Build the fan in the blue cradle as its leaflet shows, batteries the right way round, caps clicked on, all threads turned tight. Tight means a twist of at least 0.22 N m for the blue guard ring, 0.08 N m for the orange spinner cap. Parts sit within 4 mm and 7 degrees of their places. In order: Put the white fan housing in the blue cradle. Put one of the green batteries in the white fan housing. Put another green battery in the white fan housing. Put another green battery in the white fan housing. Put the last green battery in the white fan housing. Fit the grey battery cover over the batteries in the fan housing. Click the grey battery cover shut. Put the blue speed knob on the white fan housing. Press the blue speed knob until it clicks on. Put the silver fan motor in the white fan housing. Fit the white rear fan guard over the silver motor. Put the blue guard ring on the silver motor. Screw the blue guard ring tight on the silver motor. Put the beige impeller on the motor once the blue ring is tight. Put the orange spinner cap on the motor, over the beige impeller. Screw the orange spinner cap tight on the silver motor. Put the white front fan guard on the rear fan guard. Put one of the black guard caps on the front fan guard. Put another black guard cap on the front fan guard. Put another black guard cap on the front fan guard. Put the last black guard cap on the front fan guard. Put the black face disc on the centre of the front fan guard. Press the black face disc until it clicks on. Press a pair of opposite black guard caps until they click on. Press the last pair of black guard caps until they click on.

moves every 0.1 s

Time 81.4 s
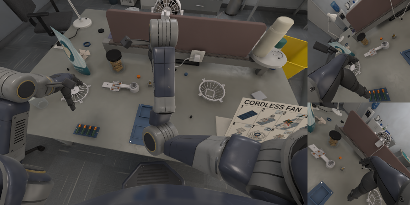C559 R498604357500600500493500600096t515488623i521606624m504606625r487607622l472604602e503609278 L420613323500600500507500400096t515512623i521394624m504394625r487393622l472396602e392612245 E496559

R501499499 L501499499
L501500499
Re499501502 L501503499e500504500
Re497503504 L501507499e500508501
Re496504506 L501510499e499511501
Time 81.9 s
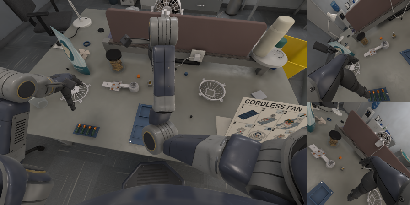C559 R498603357500600500493500600096t515488623i521606624m504606625r487607622l472604602e503608279 L420613323500600500507500400096t515512623i521394624m504394625r487393622l472396602e392612245 E496559

R501498499e496504507 L501512499e499513501
Re495505508 L501515499e499515501
Re494506509 L501517499e500518501
Re494506510 L501518499e500519501
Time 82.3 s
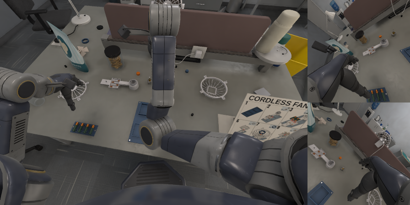C559 R498597357500600500493500600096t515488623i521606624m504606625r487607622l472604602e501604282 L420613323500600500507500400096t515512623i521394624m504394625r487393622l472396602e392613245 E496559

Re495506510 L501519499e500520501
Re495505509 L501519499e499520501
Re495505509 L501518499e499519501
Re496505508 L501516499e500517501
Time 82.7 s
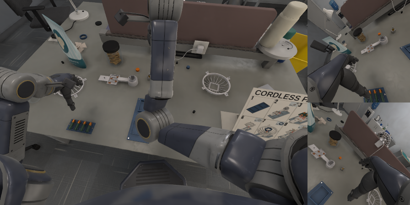C559 R498587357500600500493500600096t515488623i521606624m504606625r487607622l472604602e498597286 L420613323500600500507500400096t515512623i521394624m504394625r487393622l472396602e392612245 E496559

R501500499e497504507 L502515499e500515501
Re498503505 L502512499e500513500
Re499503504 L501509499e500510500
L501506499e500506500
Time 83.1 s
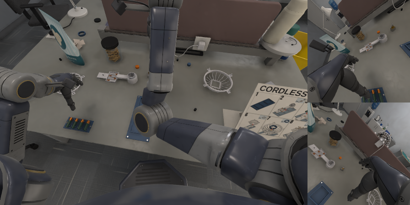C559 R498581357500600500493500600096t515488623i521606624m504606625r487607622l472604602e497593289 L420613323500600500507500400096t515512623i521394624m504394625r487393622l472396602e392612245 E496559

Le500503500
hold
hold
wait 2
R502499500501499500500
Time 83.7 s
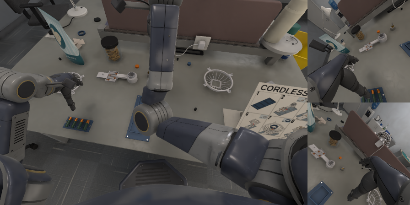C559 R498580357500600500493500600096t515488623i521606624m504606625r487607622l472604602e497592289 L420613323500600500507500400096t515512623i521394624m504394625r487393622l472396602e392612245 E496559

R502497502502498500500
R503494503503498501500e505500506
R504491505504496501500e508500510
R505488507505495501500e510499512
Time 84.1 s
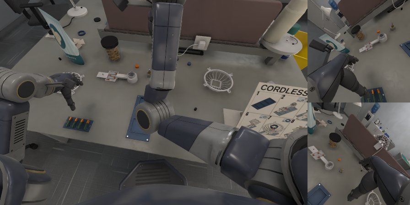C559 R498578359500600504489496599096t515488623i521606624m504606625r487607622l472604602e499592291 L420613323500600500507500400096t515512623i521394624m504394625r487393622l472396602e392612245 E496559

R506486508506493500500e511498513
R507484508507492500500e514499514
R508482509508491500500e517499516
R509480509510490499500e520499518
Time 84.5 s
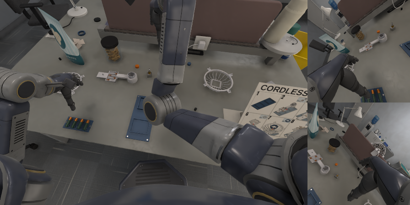C559 R501571363499599514477486596096t515488623i521606624m504606625r487607622l472604602e505592297 L420613323500600500507500400096t515512623i521394624m504394625r487393622l472396602e392612245 E496559

R510478508511488497500e523499519
R510478507511487496500e526499519
R511478506511486496500e529498519
R512479505512485494500e532499518
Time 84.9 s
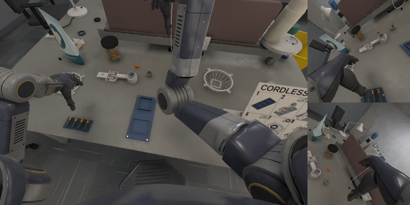C559 R505562368500595530458473586096t515488623i521606624m504606625r487607622l472604602e516591306 L420613323500600500507500400096t515512623i521394624m504394625r487393622l472396602e392612245 E496559

R512479503513485493500e536499518
R513480501513484491500e540498517
R515482499512484490500e543497515
R517484498512486491500e547497512
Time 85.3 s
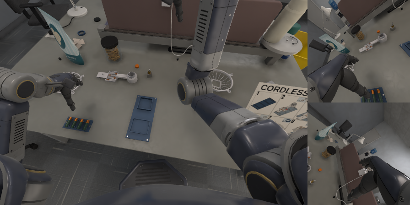C559 R510553369504587549435465568096t515488623i521606624m504606625r487607622l472604602e533590313 L420613322500600500507500400096t515512623i521394624m504394625r487393622l472396602e392612245 E496559

R520486498511488492500e550498509
R523487498510490493500e551496505
R526488497510493495500e553495501
R528489496509496497500e555496496
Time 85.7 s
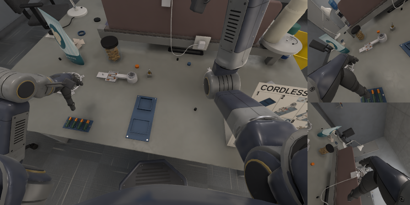C559 R519547369505578563422464551096t515488623i521606624m504606625r487607622l472604602e555588316 L420613322500600500507500400096t515512623i521394624m504394625r487393622l472396602e392612245 E496559

R529490496508499498500e555495492
R530491495506500500500e554494487
R530495493505500500500e553494482
R530499492503501500500e553494477
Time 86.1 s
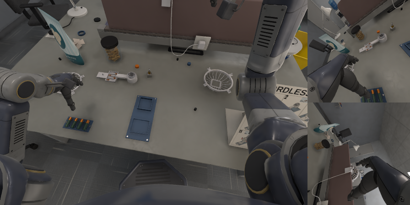C559 R530543368506571570421461547096t515488623i521606624m504606625r487607622l472604602e579585310 L420613322500600500507500400096t515512623i521394624m504394625r487393622l472396602e392612245 E496559

R530503490e550494473
R529507488499502501500e546495469
R528511487498502502500e542495465
R527513486497502503500e540494461
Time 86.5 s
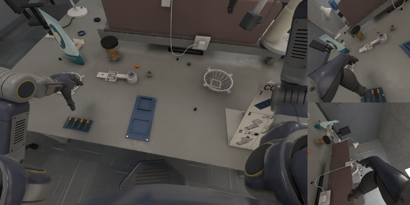C559 R544546363507571570422460549096t515488623i521606624m504606625r487607622l472604602e600583297 L420613323500600500507500400096t515512623i521394624m504394625r487393622l472396602e392612245 E496559

R526515484495503503500e537493459
R524517483494503504500e532493457
R523519483493503505500e528494455
R522519482493503506500e523493455
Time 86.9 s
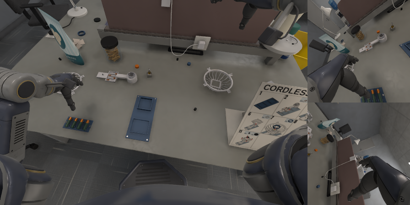C559 R555554356506577563427460556096t515488623i521606624m504606625r487607622l472604602e614580278 L420613323500600500507500400096t515512623i521394624m504394625r487393622l472396602e392612245 E496559

R521519481492504507500e519494456
R520518480492505507500e515494457
R518517480492505508500e511494458
R516516480493505509500e508494458
